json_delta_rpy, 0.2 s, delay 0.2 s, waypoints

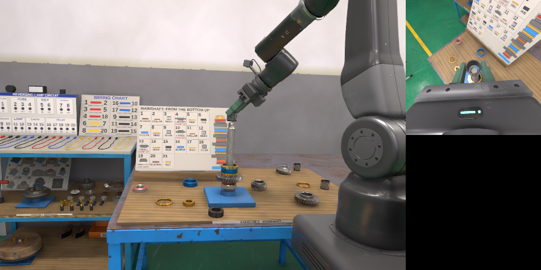R 532 207 326, 43 58 -70, 80 -60 0, 35. Base. Camera -460 409 403, 98 -10 -16, -10 -99 3

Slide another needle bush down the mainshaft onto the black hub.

{"arm": {"position": {"x": -0.7, "y": -0.3, "z": -41.3}, "rotation": {"roll": -0.3, "pitch": -0.1, "yaw": -0.3}, "grip": 0.21}, "base": {"forward": 0.3, "left": -0.3, "turn_left": 0.0}}
